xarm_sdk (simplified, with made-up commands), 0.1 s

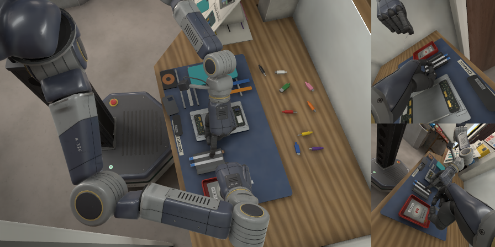R 424 -433 115, 9 2 -100, -14 99 1, 0, tips 18 36 106, 19 53 107, 7 44 67, -10 42 59, -22 40 54. L 402 -262 20, -14 -10 -98, -17 98 -8, 0, tips 33 -78 95, 29 -110 121, 5 -40 64, -10 -37 59, -22 -37 54. Base. Camera 342 -577 920, -2 37 -93, 100 -5 -4
right.set_servo_cartesian([424.5, -432.5, 115.3, 179.4, 5.1, -172.3])
right.set_gripper_position(0)
right.move_thumb(18.0, 36.1, 105.9)
right.move_index(19.5, 53.4, 107.3)
right.move_middle(6.6, 43.7, 66.6)
right.move_ring(-10.4, 41.7, 59.2)
right.move_little(-21.6, 40.3, 53.7)
left.set_servo_cartesian([402.4, -262.0, 19.6, -175.6, -9.2, -171.0])
left.set_gripper_position(0)
left.move_thumb(32.7, -77.6, 94.7)
left.move_index(29.1, -109.6, 121.0)
left.move_middle(5.3, -40.5, 64.0)
left.move_ring(-9.7, -37.5, 58.8)
left.move_little(-22.3, -37.1, 54.5)
base.move(0.0, 0.0, 0.0)

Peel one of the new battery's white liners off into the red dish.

right.set_servo_cartesian([434.8, -438.5, 116.2, 179.6, 4.0, -172.2])
right.move_thumb(18.4, 39.8, 104.0)
right.move_index(20.0, 50.3, 105.3)
right.move_middle(6.6, 43.7, 67.6)
right.move_ring(-10.4, 41.7, 60.2)
right.move_little(-20.6, 40.3, 54.7)
left.set_servo_cartesian([401.9, -259.5, 13.0, -177.2, -8.9, -170.8])
left.move_thumb(32.7, -77.7, 95.1)
left.move_index(25.9, -102.6, 124.0)
left.move_middle(5.2, -40.6, 64.3)
left.move_ring(-9.7, -37.5, 58.7)
left.move_little(-22.0, -37.2, 55.3)
base.move(0.1, 0.0, 0.0)
